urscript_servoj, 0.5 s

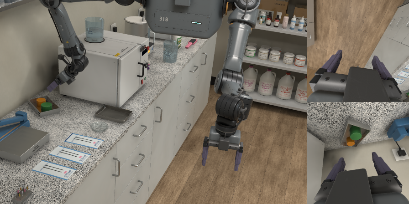R joints -9 85 -98 104 11 -63 9, -85 -633 169, -11 -68 -72, 99 -16 0, 85. L joints 34 -5 11 73 -33 -109 25, 599 229 318, 0 0 -100, 0 -100 0, 94. Torso joints 785. Base. Camera 1792 190 1115, -88 -15 -45, -19 98 6
servoj([-0.1528, 1.4829, -1.7111, 1.8231, 0.1950, -1.0909, 0.1536]) # right
rq_move(26) # right
servoj([0.5917, -0.0875, 0.1842, 1.2763, -0.5678, -1.8991, 0.4372]) # left
rq_move(0) # left
set_torso([0.785])
set_base([0.000, 0.000, 0.0000])

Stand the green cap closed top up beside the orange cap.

halt
